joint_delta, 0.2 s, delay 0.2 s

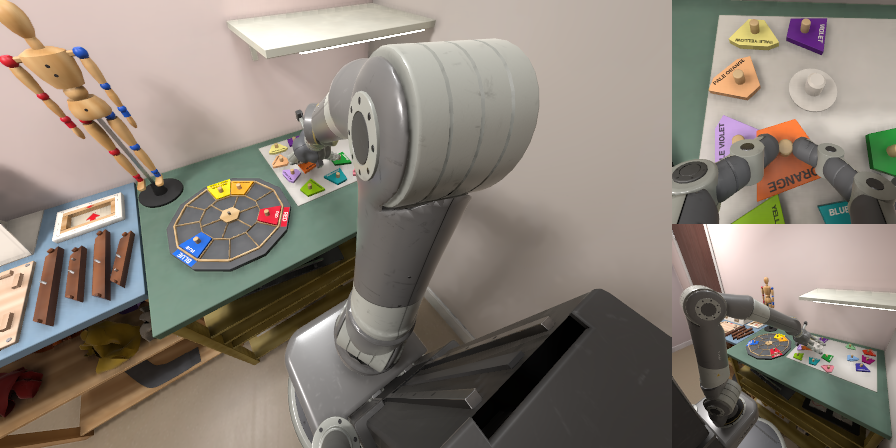R joints 63 2 46 122 14 20 56, 622 -137 78, 65 -7 -76, -8 -100 3, 11, tips 0 -17 176, 30 110 168, 0 18 178, -30 112 167. Torso joints 515. Base. Camera 4 118 557, 52 -32 -79, -52 -85 0

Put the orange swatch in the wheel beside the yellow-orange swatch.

R603517584487671595148489t500503499i500500500m500495499r500504497 B500500500
